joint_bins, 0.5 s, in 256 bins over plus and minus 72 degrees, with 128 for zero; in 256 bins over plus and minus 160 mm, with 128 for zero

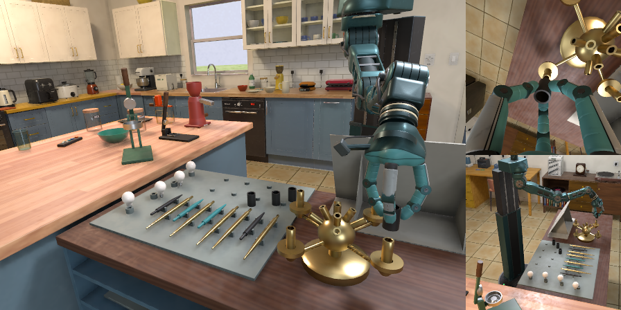R joints -41 61 49 -14 -65 -157, 600 422 198, 9 10 -99, -93 -34 -12, 21, tips 0 -18 152, 16 9 152, -17 10 152. Torso joints 743. Base. Camera 1100 657 481, -54 -78 -31, -81 58 -6

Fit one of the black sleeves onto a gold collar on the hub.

128 127 125 127 132 129 11 128 128 128 128 128 128 128 128 128 128 128 128 128
